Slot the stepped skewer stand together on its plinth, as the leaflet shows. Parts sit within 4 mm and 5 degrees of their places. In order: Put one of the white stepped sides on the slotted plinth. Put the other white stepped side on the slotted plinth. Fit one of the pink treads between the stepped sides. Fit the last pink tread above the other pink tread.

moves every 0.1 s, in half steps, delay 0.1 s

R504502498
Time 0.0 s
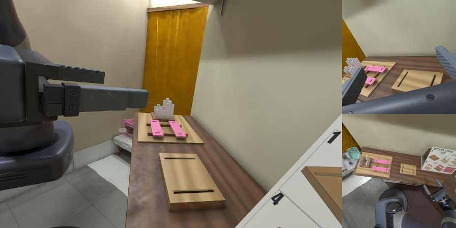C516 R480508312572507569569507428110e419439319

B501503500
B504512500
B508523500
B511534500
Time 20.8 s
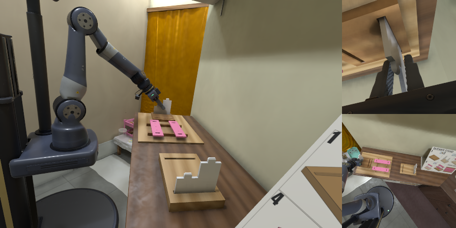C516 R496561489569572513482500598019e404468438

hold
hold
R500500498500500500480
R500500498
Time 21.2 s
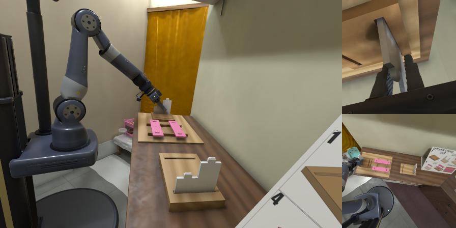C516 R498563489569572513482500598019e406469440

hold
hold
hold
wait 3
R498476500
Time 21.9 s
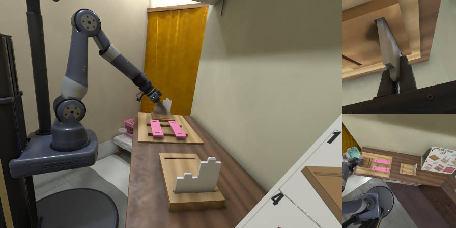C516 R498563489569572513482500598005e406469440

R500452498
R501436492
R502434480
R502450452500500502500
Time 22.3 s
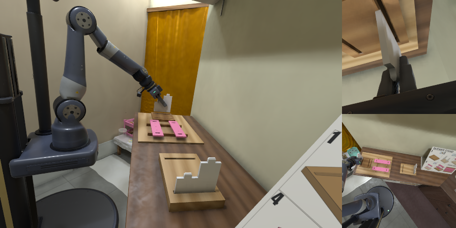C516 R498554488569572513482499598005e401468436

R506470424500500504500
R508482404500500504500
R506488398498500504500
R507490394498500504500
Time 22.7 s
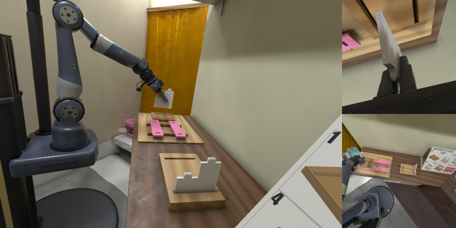C516 R499546474567573513482499598005e393467429

R506492396498502504500
R506494398498502504500
R507496394
R509500394
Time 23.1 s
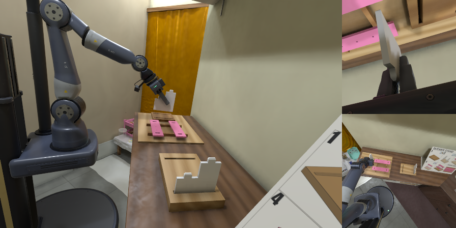C516 R500544451565575513482499598005e386467427

R508506398
R508510396
R508510396498500498500
R508510396
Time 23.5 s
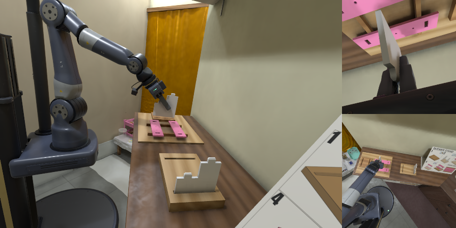C516 R502545428565575513482499598005e387467429

R508512398498500498500
R509512394
R508512398500502498500
R508512396500502498500
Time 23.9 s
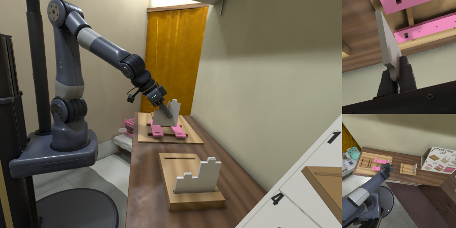C516 R504547405566574512482500598005e395467427

R508510398498500498500
R508510398498500496500
R508510400
R508510398500502498500
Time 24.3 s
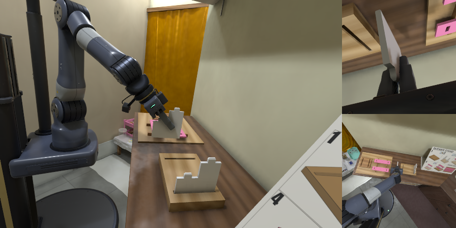C516 R506550382568572512482501598005e405468419

R508510404500502498500
R505506442500500498500
R502500480
hold
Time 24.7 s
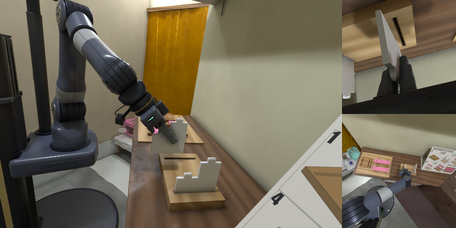C516 R507552363569571513482500598005e412472408

hold
hold
hold
R498500504
hold
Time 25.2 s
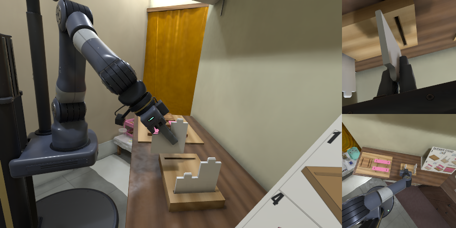C516 R507551363569571512482501598005e412472408

hold
R500498502
hold
hold
R523504510
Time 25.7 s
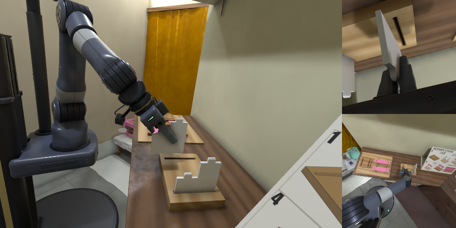C516 R507551363569571512482501598005e412471408

R545510520
R550514522
R543512520500500500500
R527512512
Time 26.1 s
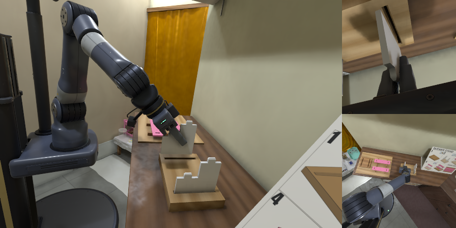C516 R516554367569571512482501598005e416473407

R512516505500500500500
R504518502
R502518502
R500520502
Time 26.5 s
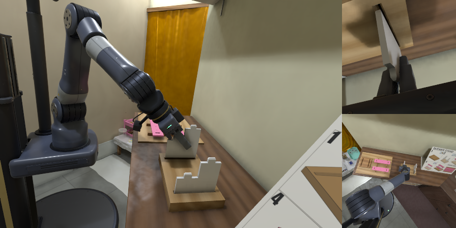C516 R519558368569571512482500598005e420474406

R498522502
R498522502
R498522500
R500514500
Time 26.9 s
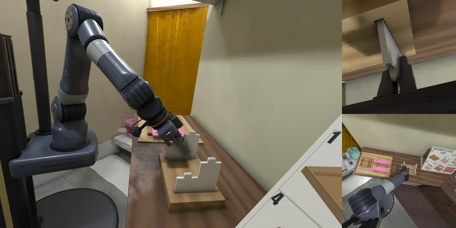C516 R519562368569571512482501598005e421475405

hold
R500504502
hold
R500504502500500502512
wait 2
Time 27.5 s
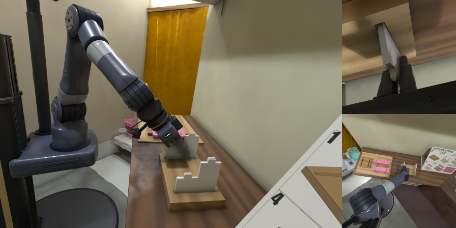C516 R519563368569571512482501598005e422475405

hold
hold
hold
R494494500500500500522
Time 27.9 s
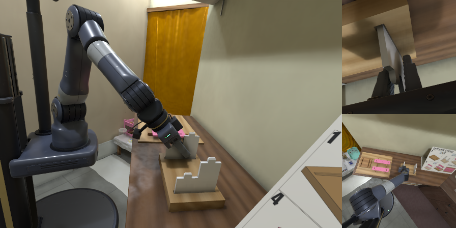C516 R519564368569572512482500598018e422476405

R472468496
R449442490
R437430489
R437434491500500500535
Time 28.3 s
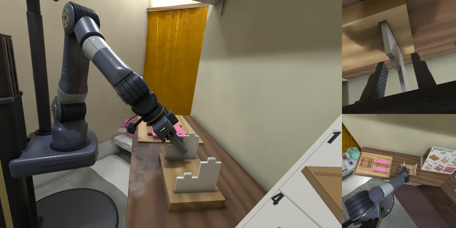C516 R513557367569572512482500598040e416473407

R444446503502508500500
R456460519502518502500
R473482540502530504500
R483500559502540506500
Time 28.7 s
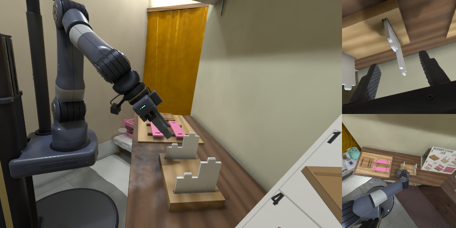C516 R501545368569572508489500599066e404469416

R489510563502542504500
R489510561502542504500
R491510555504538504500
R492508553504536502500
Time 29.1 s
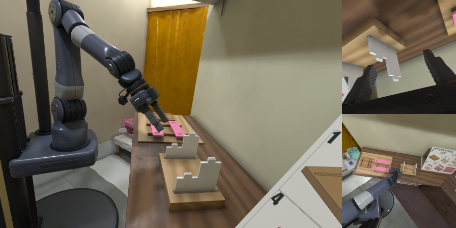C516 R498547381566574488520498598075e393467427

R492508552504534502500
R492510552504534504500
R492510553502536504500
R490510553502538502500
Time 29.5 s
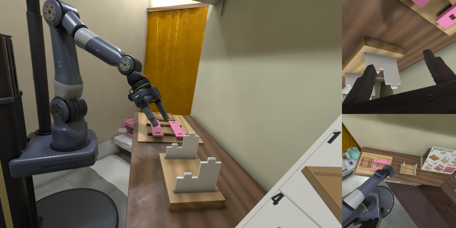C516 R496549393559576473545497589075e388467429

R489512559504544502500
R488514567504548504500
R488512573504550504500
R486512575504550502500
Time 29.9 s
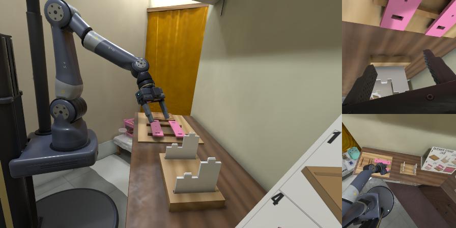C516 R493551407545578457571497570075e392467428

R484514573504548504500
R484514577504550504500
R486514577504550504500
R486514573506546504500
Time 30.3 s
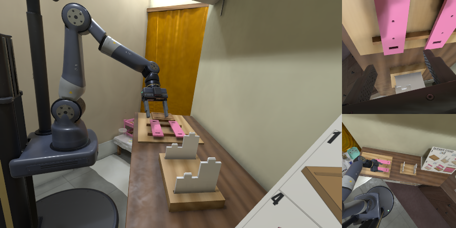C516 R490554424524580445592498539075e404468433

R490510543504528504500
R495504512502510502500
hold
hold
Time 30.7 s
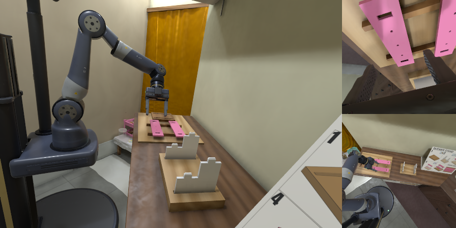C516 R488556434510581443598500518075e413470438

hold
hold
R500500498
R500500496
hold
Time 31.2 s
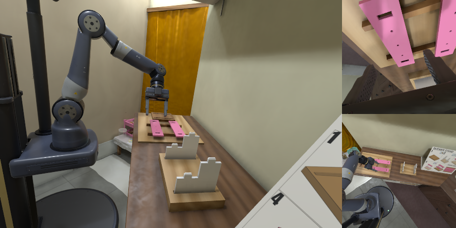C516 R488556434510582443598500518075e413470438

hold
hold
R503524482502500500494
R507548468502500500484
R507550466
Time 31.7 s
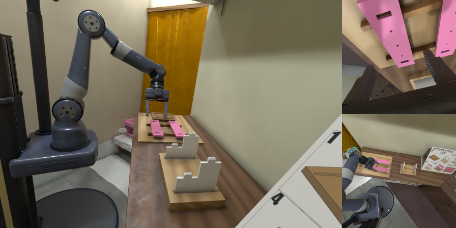C516 R488558432510582444598500518074e414470437

R504542470
R504536474
R504528480
R501518488
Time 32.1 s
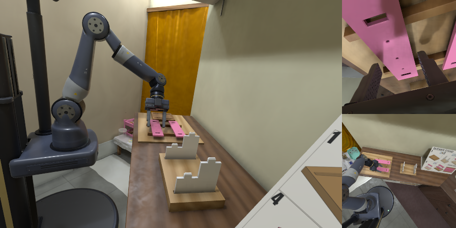C516 R490568426510582444598500518059e418471437

hold
hold
R500498500502500500460
R500498500502500500460
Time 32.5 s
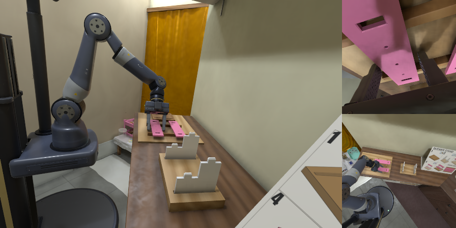C516 R490571424510582444598500518059e420472437

R500498500500500500460
R498498500500500500460
R498500498500500500490
R500500498500500500490
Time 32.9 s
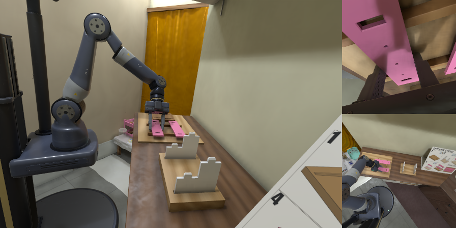C516 R490570424510583444598500518044e419472437

R500500500500500500490
hold
hold
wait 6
R500468494
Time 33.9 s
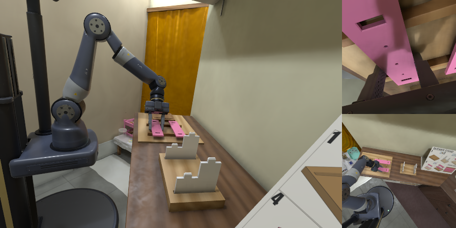C516 R490571424510583445598500518044e419472437

R501436488
R502418478
R505410468
R507418458
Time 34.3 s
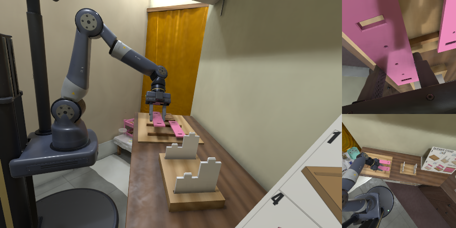C516 R491556421510583445598500518044e413470434

R510430447
R512452429498500500500
R515474417
R518488403
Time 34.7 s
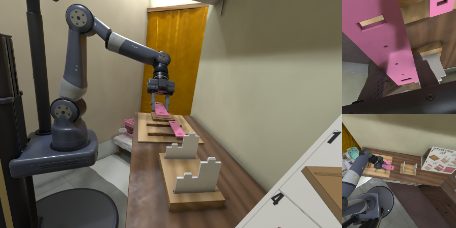C516 R493543408510583445598500518044e407468431

R518498397
R518504397
R518504399
R518504399
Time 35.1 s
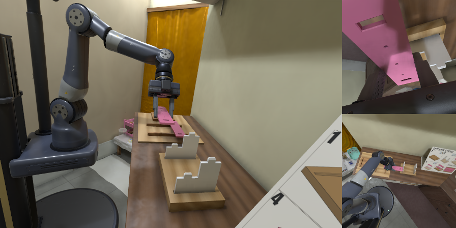C516 R497543385510583445598500518044e410469427

R518504397498500500500
R519504395
R518504403
R511502441
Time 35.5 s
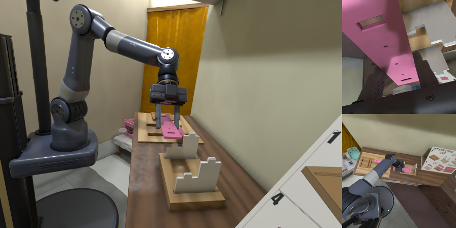C516 R501544362510582444598500518044e417471421

hold
hold
hold
hold
